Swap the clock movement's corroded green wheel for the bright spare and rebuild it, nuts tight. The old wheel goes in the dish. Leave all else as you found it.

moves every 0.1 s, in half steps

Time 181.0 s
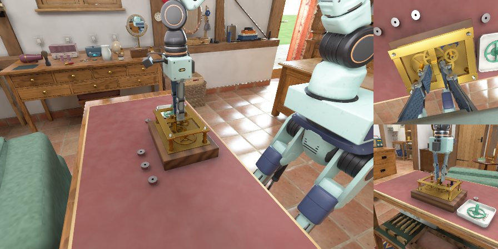C531 R495576395502600500466500594028e564452395

hold
R501500502
R501490502
R500480500499500503500
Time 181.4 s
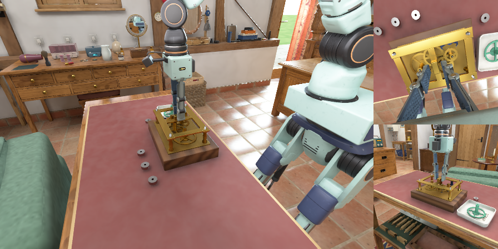C531 R495574395501600500466500594029e565452395

R497468499
R495462494500494500504
R483472477500472500500
R467490456500444500500
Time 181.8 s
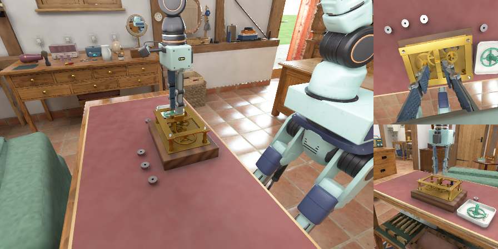C531 R492568391500600500452500588033e567450396

R450502435502418499500
R438508418500400500500
R432524408500392500500
R433542412500394500500
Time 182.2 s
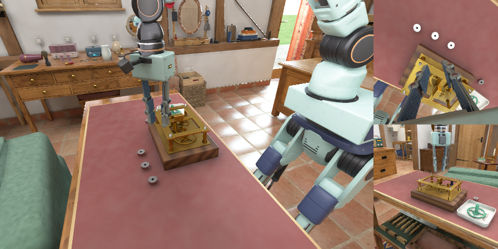C531 R479572373501600501405501531033e556459393

R440564422498406501500
R452578438499424503500
R469578461499456503500
R487568482
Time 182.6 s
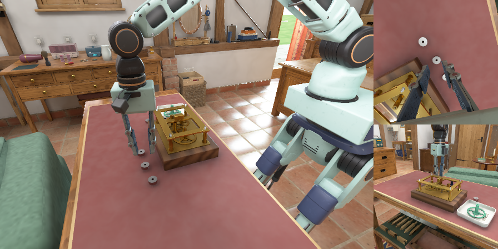C531 R470586362502600501401502486033e543475389

R498544495
R499522498
R500508500
hold
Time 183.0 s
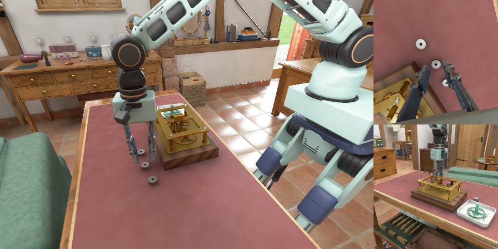C531 R470592361501600500401501486033e541479389

hold
hold
R500508500500502500500
R498518501500506500500
R498526501
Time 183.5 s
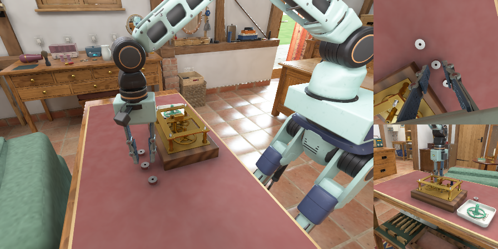C531 R470594362501600500401501488033e541479388

R500530500
R500524500
R500514500500500500481
R498504501500498500500
